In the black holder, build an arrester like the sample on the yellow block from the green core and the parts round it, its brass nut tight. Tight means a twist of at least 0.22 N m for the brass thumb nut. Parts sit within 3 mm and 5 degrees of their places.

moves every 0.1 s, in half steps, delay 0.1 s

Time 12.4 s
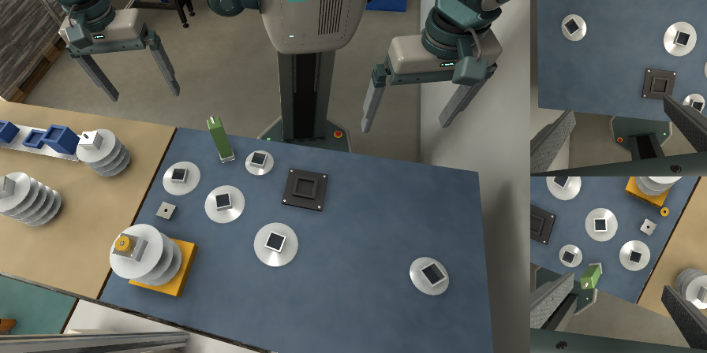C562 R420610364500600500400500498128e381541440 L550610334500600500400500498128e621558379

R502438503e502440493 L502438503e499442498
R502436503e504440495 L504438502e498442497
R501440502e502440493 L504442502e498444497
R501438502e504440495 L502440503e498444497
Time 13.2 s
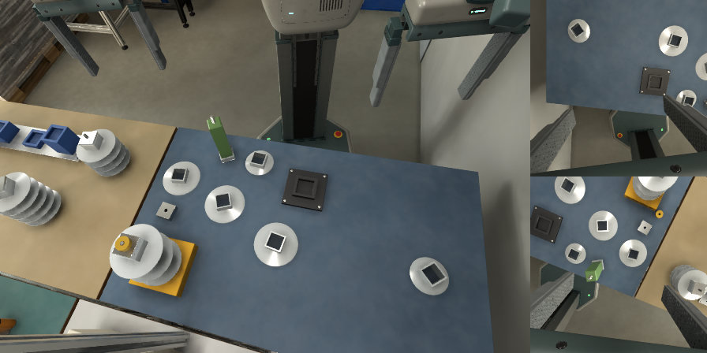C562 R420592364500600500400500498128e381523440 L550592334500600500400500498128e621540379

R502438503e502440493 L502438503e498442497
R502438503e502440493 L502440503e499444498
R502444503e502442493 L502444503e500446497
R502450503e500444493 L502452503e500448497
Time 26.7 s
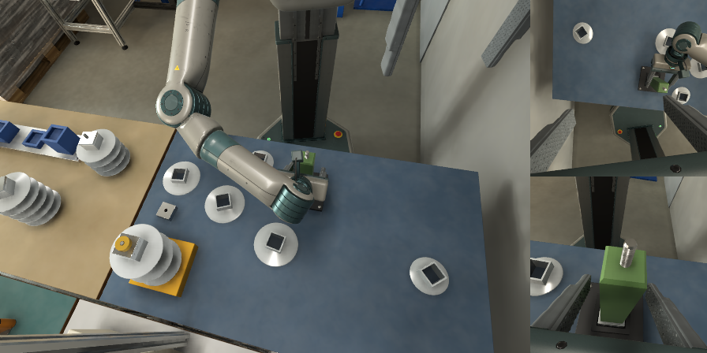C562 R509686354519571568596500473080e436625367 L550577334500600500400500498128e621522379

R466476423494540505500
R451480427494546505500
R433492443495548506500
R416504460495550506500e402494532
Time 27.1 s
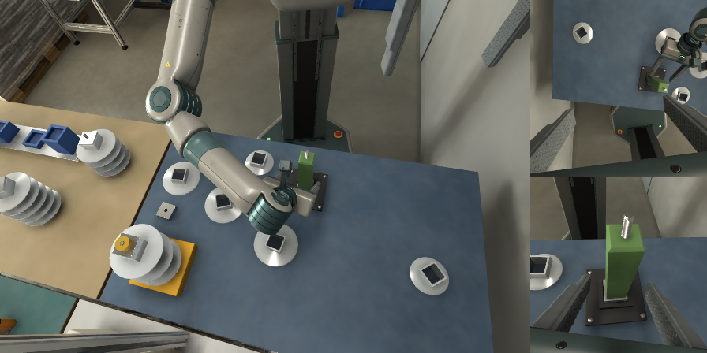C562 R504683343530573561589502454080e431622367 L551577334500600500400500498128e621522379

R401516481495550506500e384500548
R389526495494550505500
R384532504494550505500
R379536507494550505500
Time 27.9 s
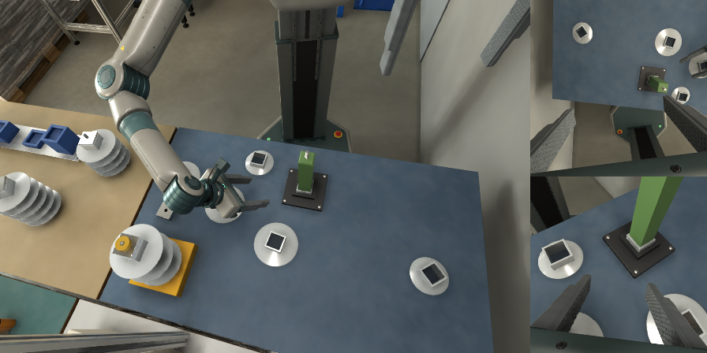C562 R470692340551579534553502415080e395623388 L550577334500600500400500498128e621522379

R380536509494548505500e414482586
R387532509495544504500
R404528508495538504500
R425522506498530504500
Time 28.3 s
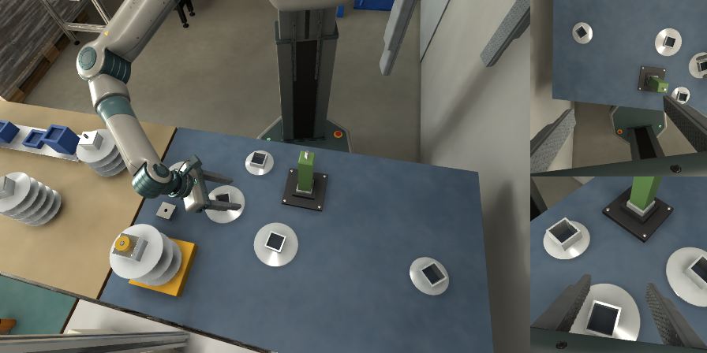C562 R452697342556581518530501405080e380621402 L550576334500600500400500498128e621522379

R451514504498520504500
hold
R490502503
hold
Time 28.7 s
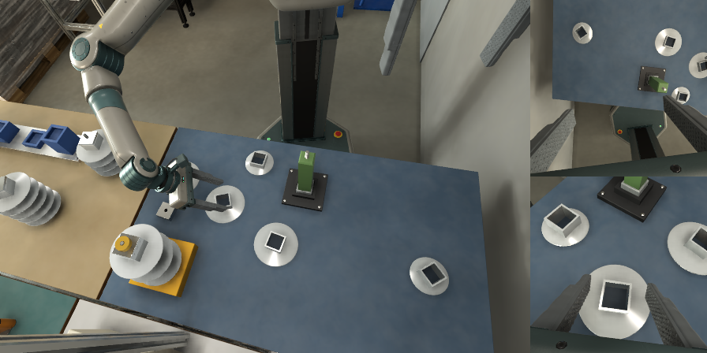C562 R444700342556582511519500402080e375619410 L550577334500600500400500498128e621522379

hold
hold
hold
R502510503
R502526503
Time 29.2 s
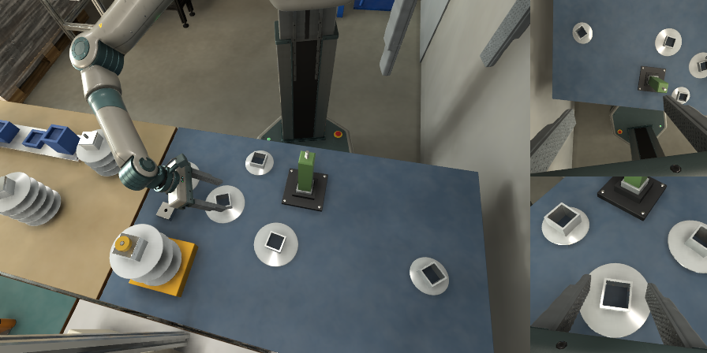C562 R444700342556582511519500402080e374619410 L550577334500600500400500498128e621522379

R502544503
R501552502
R501550502
R501542502
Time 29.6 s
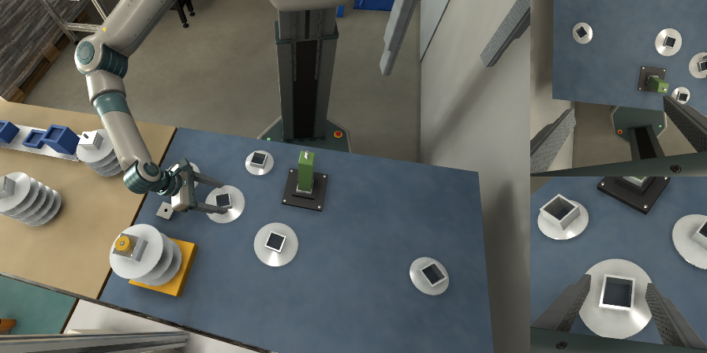C562 R444707342556582511519500402080e376622410 L550577334500600500400500498128e621522379

hold
R501512502
hold
hold
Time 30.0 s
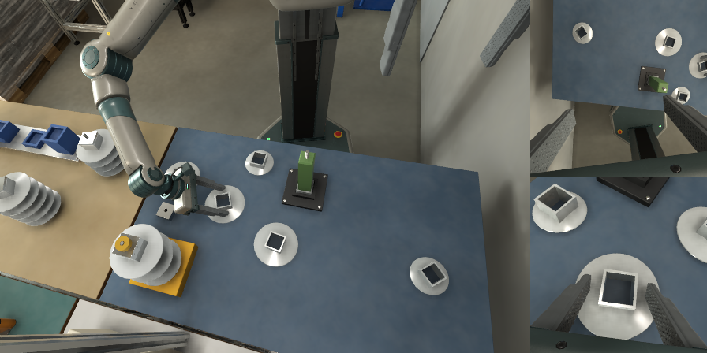C562 R443711342556582511519500402080e378624409 L550577334500600500400500498128e621522379

hold
hold
R502498503500500500460
R502496503500500500460
R502496503500500500460
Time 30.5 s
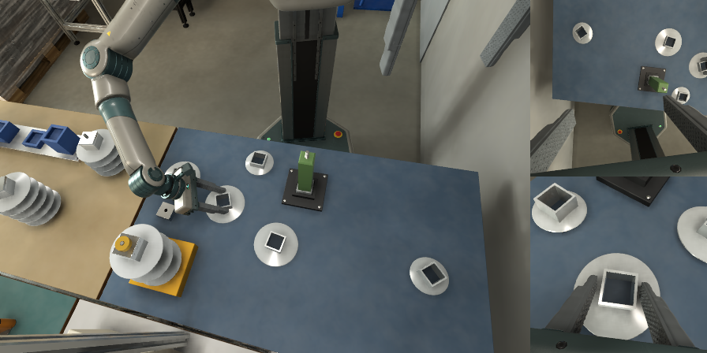C562 R444711342556582511519500402049e378624409 L550577334500600500400500498128e621522379

R502498503500500500490
R501498502500500500490
R501498502500500500490
R504486502500502500490
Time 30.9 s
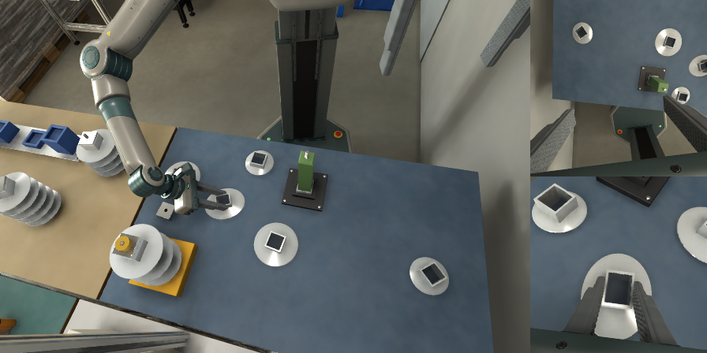C562 R444711342556582511519500402039e378624410 L550577334500600500400500498128e621522379

R506466501500506500500
R514436502500508500500
R529408506500512500500
R549388509499514498500e472454506
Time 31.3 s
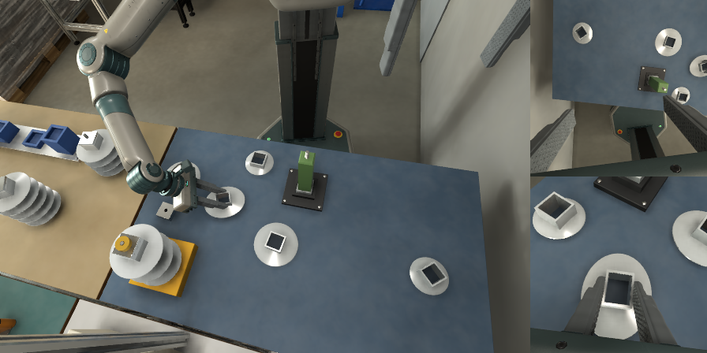C562 R445706342556582509516500401039e376623410 L550577334500600500400500498128e621522379

R570380511499514498500e477454499
R583378516499514498500
R593380516502516499500
R596380519502516499500
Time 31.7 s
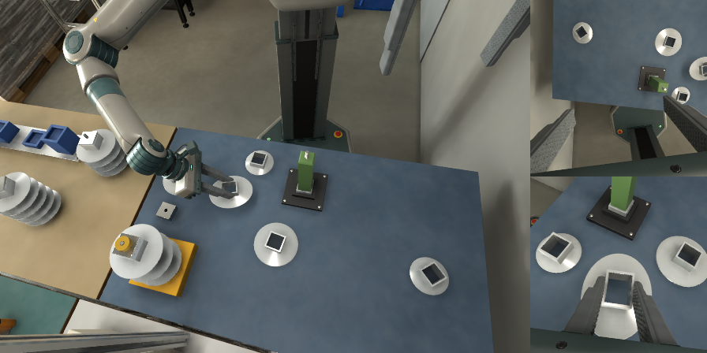C562 R454688344557582504508499400039e372616411 L550576334500600500400500498128e621522379

R597382518502516499500
R599382519500516497500
R599382519499516498500
R600382518499516498500
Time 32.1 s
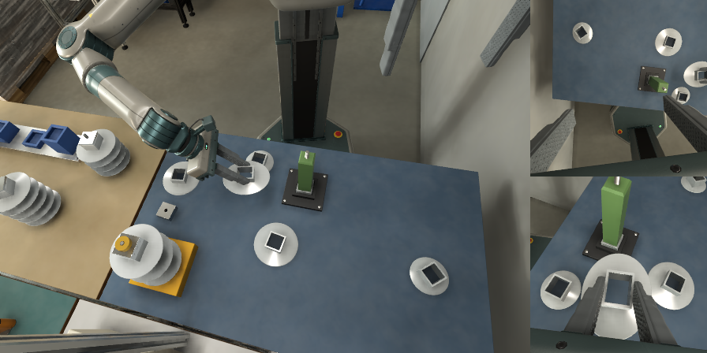C562 R469671346557582499499500400039e372611409 L550577334500600500400500498128e621522379

R600382518500516500500
R606392519502516499500e542482432
R617408521502516499500e556490421
R624434523502518499500e568502417
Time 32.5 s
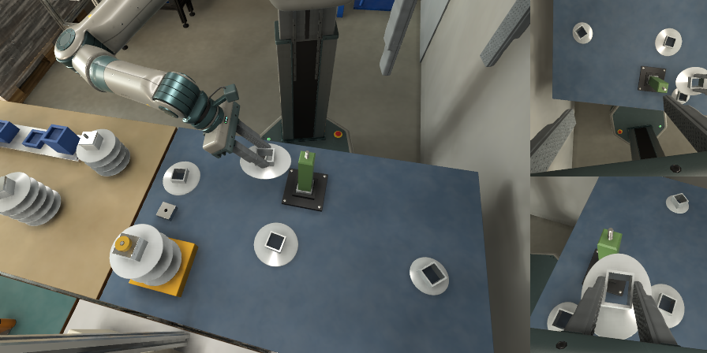C562 R484653348557582494490500400039e376608401 L550576334500600500400500498128e621522379

R632466524500518500500e584520416
R621498523500516500500e582532430
R599524519499514498500
R567542513499512498500
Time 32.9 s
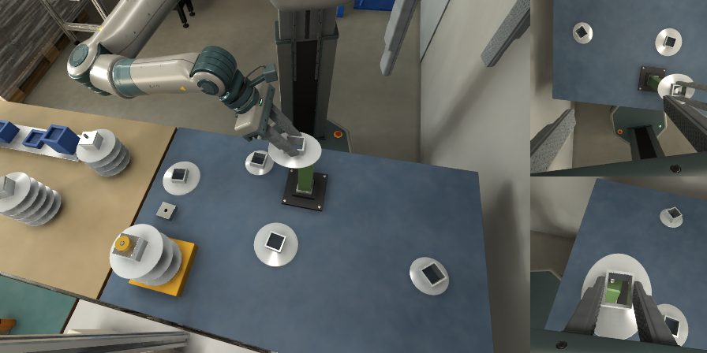C562 R504648351556582489481500402039e387610388 L550577334500600500400500498128e621522379

R536552508499510498500
R515544504
hold
R501512502500502500500
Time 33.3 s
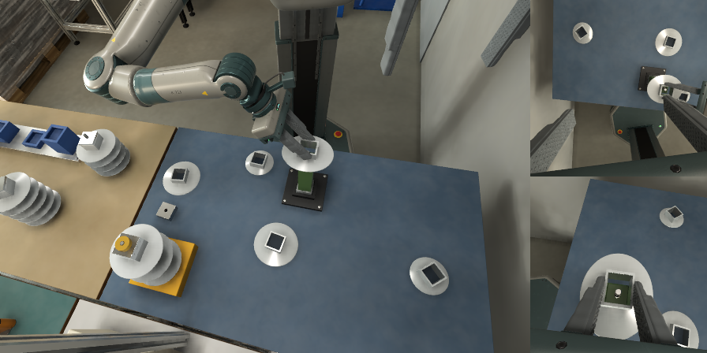C562 R510656352556582486476500403040e393616386 L550577334500600500400500498128e621522379

R501504502500502500490
R502500503500500500490
R501498504500500500490
R501498504500500500490
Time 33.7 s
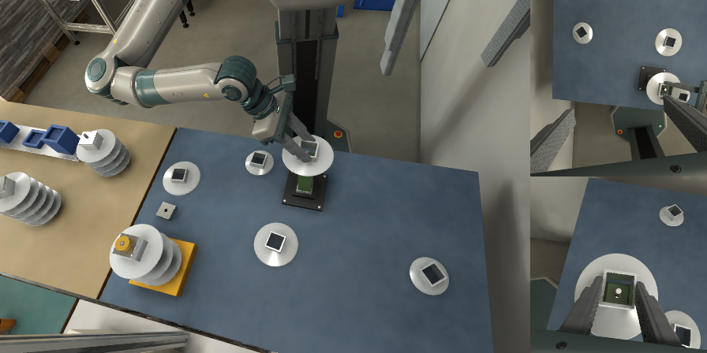C562 R510657352556582486476500403046e393617386 L550577334500600500400500498128e621522379

R500498503500500500490
R501498502500500500490
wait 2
R498510501
R497524500
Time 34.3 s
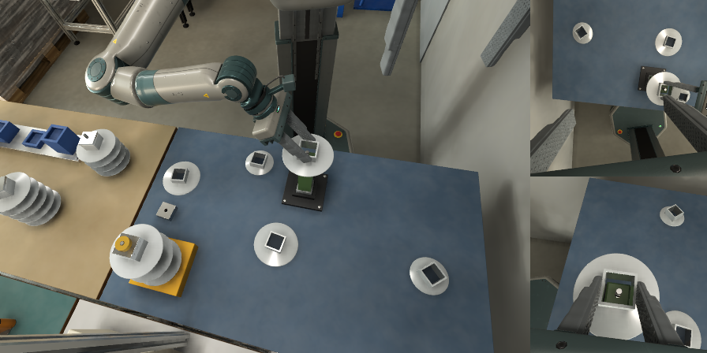C562 R510657352556582486476500403048e393617386 L550577334500600500400500498128e621522379

R497544502
R498558501
R500584503
R500610503
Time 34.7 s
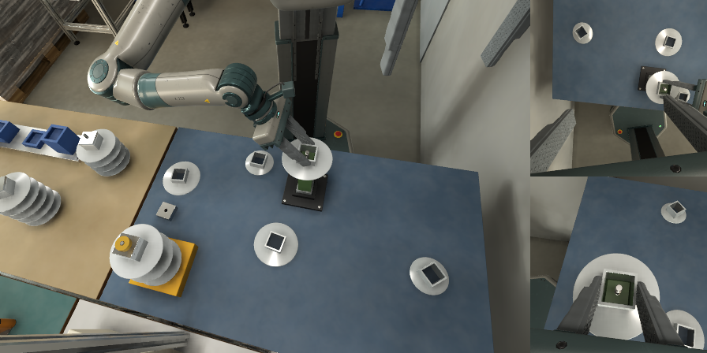C562 R510662351556582486476500403048e393620388 L550577334500600500400500498128e621522379

R501632502
R501642502
R500642503
R500632503
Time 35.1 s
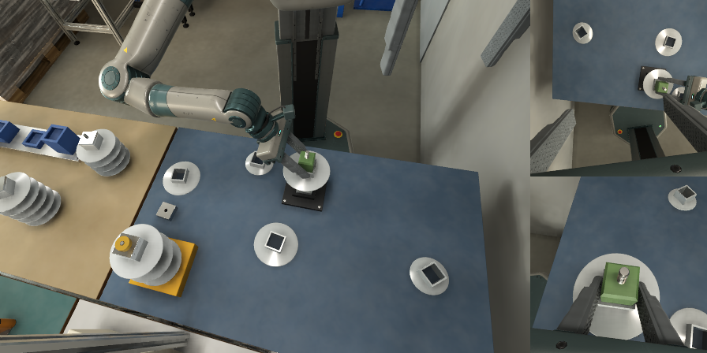C562 R510681351556582487476501403048e394628393 L550577334500600500400500498128e621522379

R500608503
R500580503
R500546503
hold
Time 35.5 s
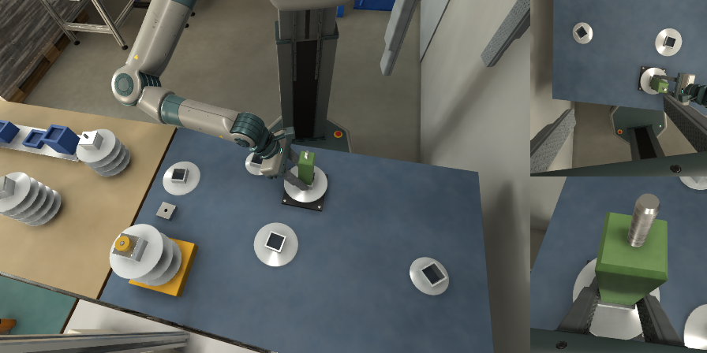C562 R510699351556582486476500403048e396636398 L550577334500600500400500498128e621522379

hold
hold
R501500502500500500532 L501498502500500500460
L501498502500500500460
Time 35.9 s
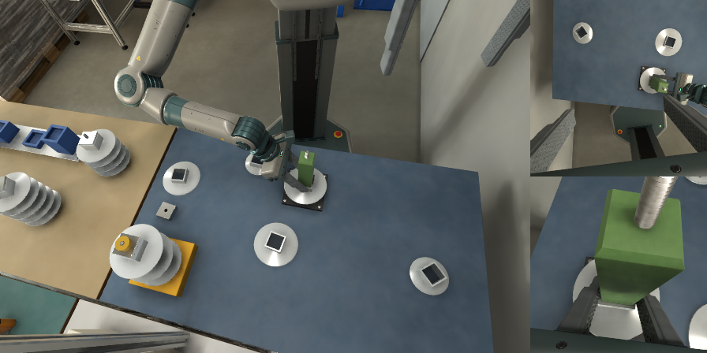C562 R510702351556582486476500403048e396637399 L550577334500600500400500498128e621522379

R501500502 L500498503500500500460
L501498504500500500485
hold
hold
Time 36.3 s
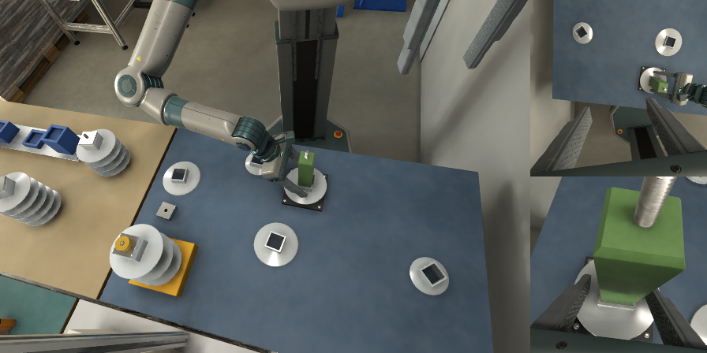C562 R510702351556582486476500403080e396638399 L550577334500600500400500498080e621522379

R497496502 L503502500
R482490506 L508520494497498500500
R460482510 L514542485494496499500
R431470511 L524574472490492497500
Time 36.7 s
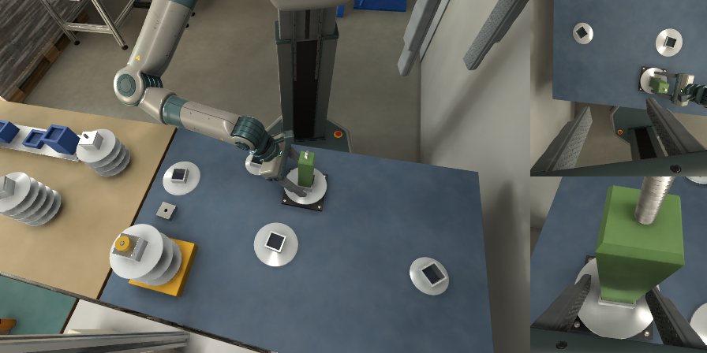C562 R508702352556582486476500403080e396637399 L551578333500600500400500498080e622522379

R408462506 L532598462488490497500
R391456486501502504500 L537618453485488496500e529556486
R384456464503504508500 L542630449483488497500e529560486
R388460436504506512500e458430494 L542634446483488497500e527562485
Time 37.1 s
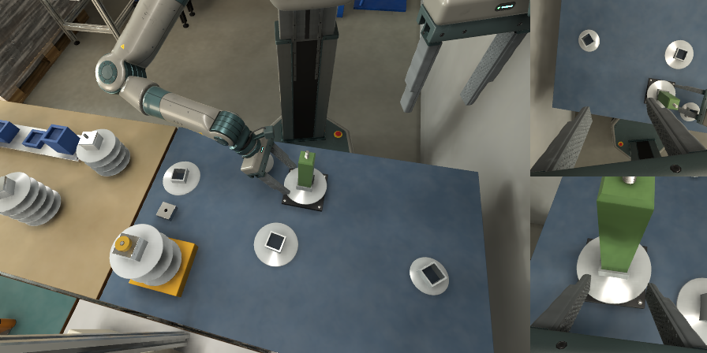C562 R494696352555582486475500403080e386631404 L555593327502600494400502492080e625529377

R394468414505506514500 L544636445483486497500
R402470398505506516500 L544638445483486497500
R409474390505508516500 L546638444482486496500
R417474394505508516500 L544636445482486496500
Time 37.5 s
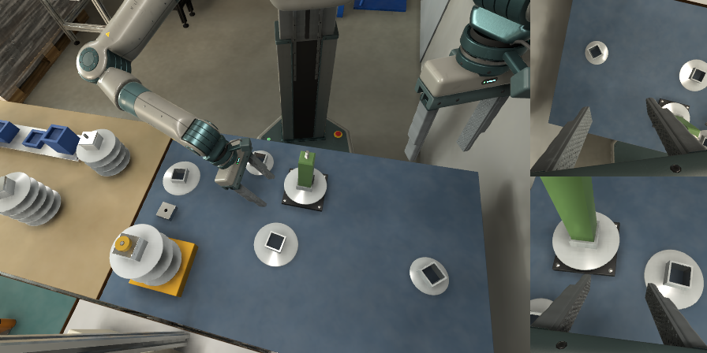C562 R478692339549586486472500404080e380621402 L561614318505599486401502485080e629538375

R424478404505506514500 L545636447482488496500e509570481
R439480423503506510500 L545636447482488496500
R453484443502504509500 L545636447482488496500
R472490466 L545636447482486496500
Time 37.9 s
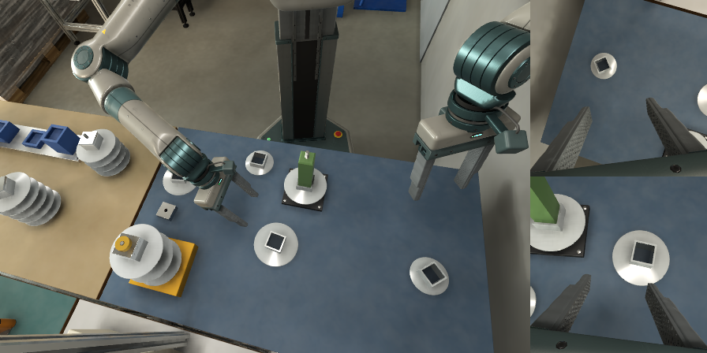C562 R466689324543590487469501405080e382616397 L568635309508597477403503478080e631549372

L545636447482486496500
L546636444482486496500
L546636444482486496500
L546636444480486497500e481590481
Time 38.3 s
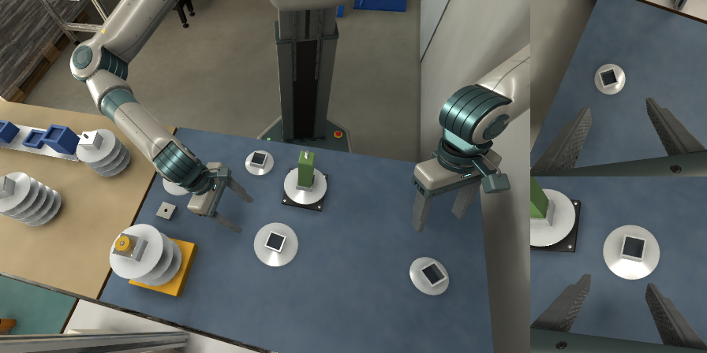C562 R464688321541590487468501405080e383615395 L575657300512595470405503470080e631561369

R501498502 L547636446480486497500e477588482
L544634445480486497500
L544634445482488496500
L542626449482488496500
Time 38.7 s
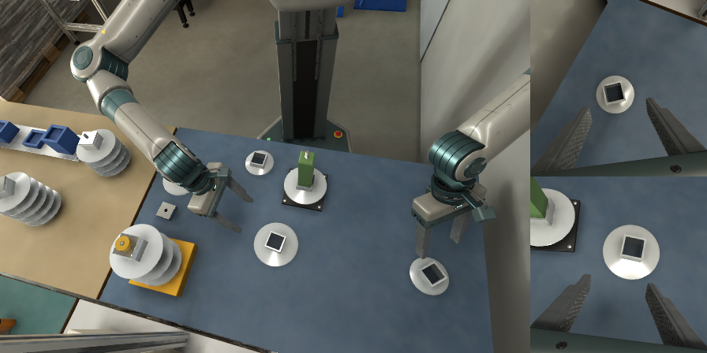C562 R464688321541590487468500405080e383615395 L582678292516591463407501463080e628575367

L540618453484488495500
L533596461485490496500
L526572471
L517542483492496499500
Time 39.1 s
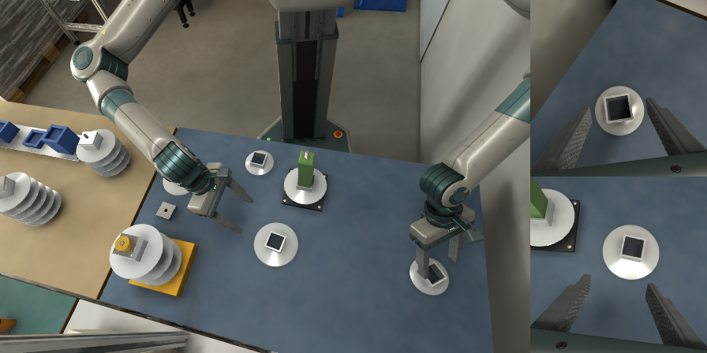C562 R464688321541590487468500405080e383615395 L587696284521588457410501457080e623589365

hold
hold
hold
hold
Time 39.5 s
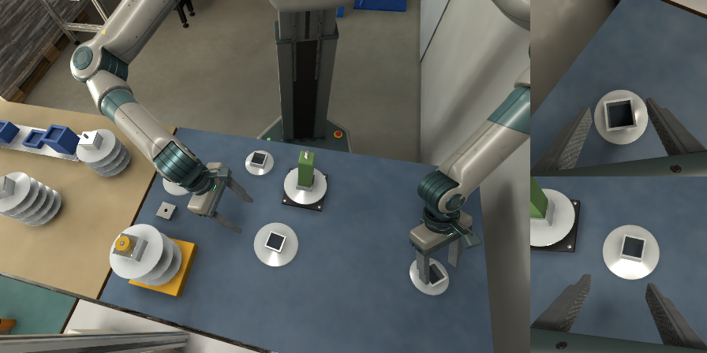C562 R464688321541590487468500405080e383615395 L589700282522586455410500456080e622593365

hold
hold
L501496502
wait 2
L502510503
L501526502
L503544500
L503552500
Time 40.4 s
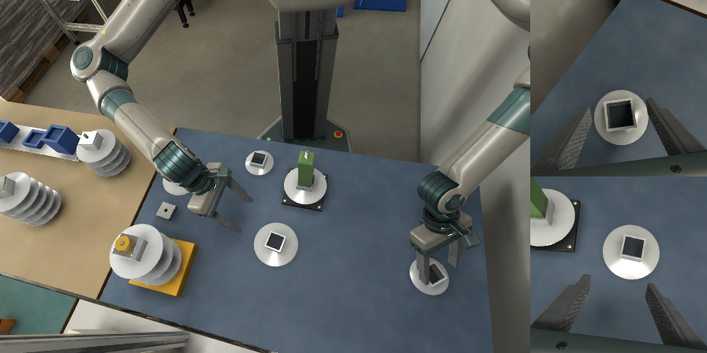C562 R464688321541590487468500405080e383615395 L589701282522586455410500456080e622594365

L501550502
L501540502
L500526503
L502512503500500500500
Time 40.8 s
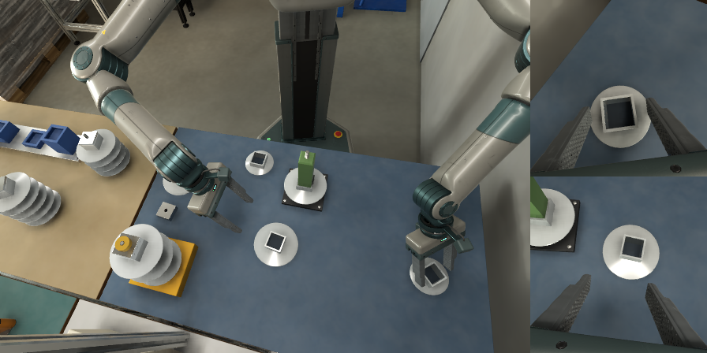C562 R464688321541590487468500405080e383615395 L589709282522587455410500456080e619600365

hold
hold
hold
L501498502500500500460
L501498502500500500460
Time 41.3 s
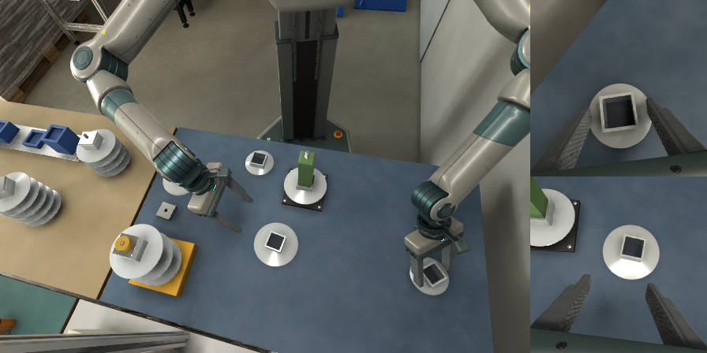C562 R464688321541590487468500405080e383615395 L589711282522587455410500456080e618601365

L501498502500500500460
L501498502500500500460
L501500502500500500490
L501500502500500500490
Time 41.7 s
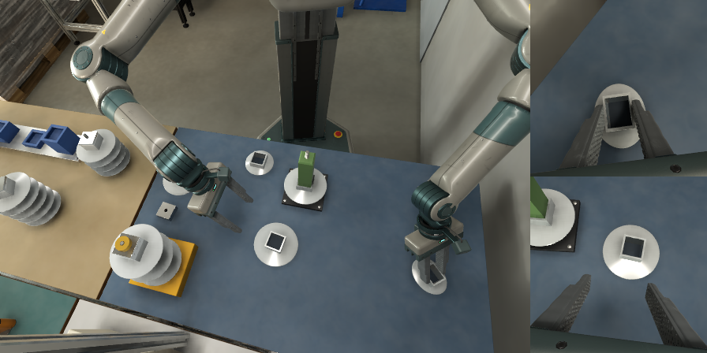C562 R464688321541590487468500405080e383615395 L589711282522587455410500456028e618601365

L500496503500500500490
L498476504500504500490
L492452509500508500490
L475424523500514500500
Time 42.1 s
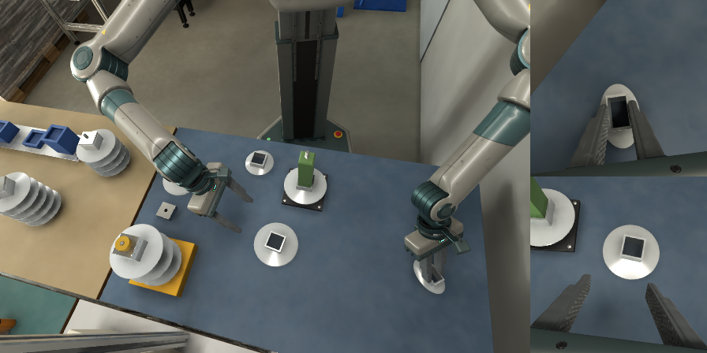C562 R464688321541590487468500405080e383615395 L589710282522587455410500457029e618601365

L455406540500518500500
L431402561500522500500
L416406574500522500500e516434498
L404412583500522500500e504440495
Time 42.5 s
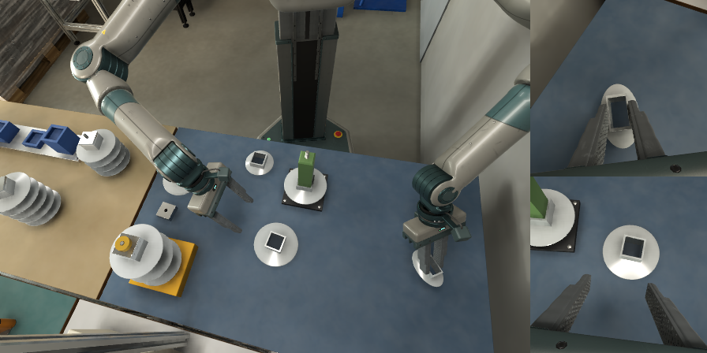C562 R464688321541590487468500405080e383615395 L583698287518586453407500464029e624592366

L400416586500522500500e494444492
L396418589500522500500e491446492
L395420590501522502500
L395418590501522502500
